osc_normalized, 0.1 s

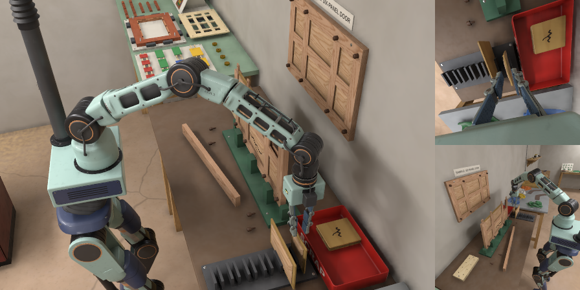R 572 -344 941, -1 -2 -100, 100 6 -1, 24. Base. Camera 199 -1180 1953, 14 77 -62, 98 -21 -5

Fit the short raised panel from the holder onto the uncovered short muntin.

[-0.002, -0.005, -0.026, 0.000, 0.000, 0.000, 0.65, 0.000, 0.000, 0.000]
